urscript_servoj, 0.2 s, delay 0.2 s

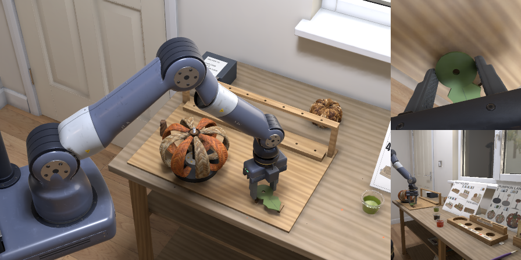R joints 9 64 71 0 45 -102, 585 -85 784, 0 0 -100, 100 5 0, 53. Torso joints 521. Base. Camera -55 -1100 2115, 29 67 -68, 91 -41 -2
servoj([0.1614, 1.1087, 1.2406, -0.0005, 0.7899, -1.7851])
rq_move(132)
set_torso([0.521])
set_base([0.000, 0.000, 0.0000])

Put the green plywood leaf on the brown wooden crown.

servoj([0.1374, 0.9184, 1.3101, -0.0013, 0.9087, -1.7435])
rq_move(151)
set_base([0.000, 0.000, 0.0005])
